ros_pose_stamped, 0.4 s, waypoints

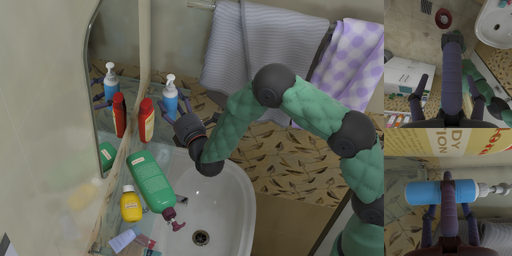R 206 -785 83, -12 -99 0, 50 -6 87, 62. L 488 -89 278, 0 0 -100, 0 -100 0, 102. Camera 747 9 1217, -38 -47 -80, -83 55 7
right_pose: {position: {x: 0.2057, y: -0.7855, z: 0.0832}, orientation: {x: 0.692, y: 0.141, z: -0.226, w: 0.672}}
right_gripper: {position: 0.0617}
left_pose: {position: {x: 0.4876, y: -0.0890, z: 0.2781}, orientation: {x: -1.000, y: 0.000, z: 0.001, w: 0.001}}
left_gripper: {position: 0.1020}

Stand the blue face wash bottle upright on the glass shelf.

right_pose: {position: {x: 0.2050, y: -0.7856, z: 0.0690}, orientation: {x: 0.690, y: 0.140, z: -0.227, w: 0.672}}
right_gripper: {position: 0.0523}
left_pose: {position: {x: 0.4876, y: -0.0888, z: 0.2782}, orientation: {x: -1.000, y: 0.000, z: 0.000, w: 0.000}}
